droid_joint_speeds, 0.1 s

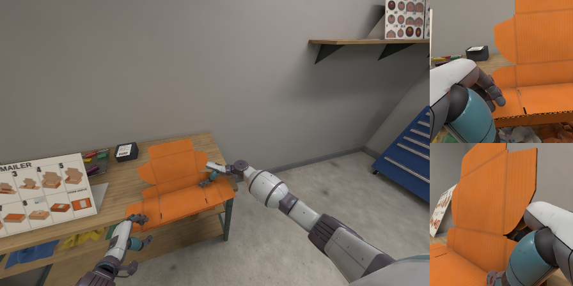R joints 39 33 -36 79 122 -47 -47, 692 -69 870, -12 80 -58, 73 47 50, 43, tips 26 31 152, 30 93 155, 6 94 154. L joints -9 39 -15 135 -6 -45 73, 478 184 886, 40 -40 -82, -91 -30 -30, 52, tips 21 -22 153, 30 -94 155, 6 -94 154. Torso joints 539. Base. Head -15 37. Camera 150 -22 1531, 77 -21 -60, -26 -97 0

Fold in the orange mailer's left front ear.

[0.01, -0.01, -0.01, -0.02, -0.01, 0.00, 0.00, 0.51, -0.006, -0.019, 0.000, 0.000, 0.000, 0.000, 0.000, 0.000, 0.000, 0.27, 0.30, -0.04, -0.31, 0.46, 0.28, -0.05, 0.57, 0.000, 0.000, 0.000, 0.000, 0.000, 0.000, 0.000, 0.000, 0.000, 0.000, 0.000, 0.000, 0.00, 0.00, 0.00]
